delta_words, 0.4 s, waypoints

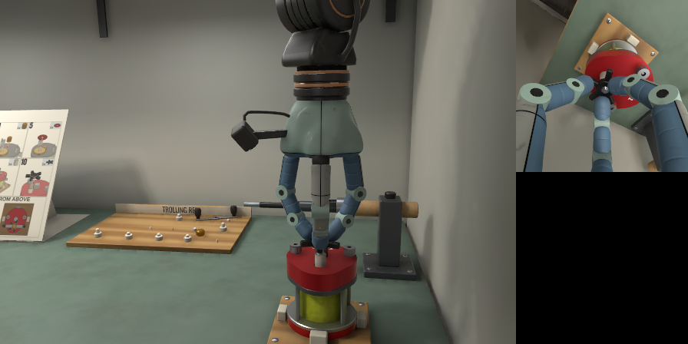R 67 165 467, 0 100 0, 15 0 99, 17, tips 0 -18 146, 14 8 145, -13 7 146. Base. Camera 309, 0 20 98, 100 3 0

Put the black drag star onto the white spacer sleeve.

R down 5 close 15t500505498i495497497m506496497
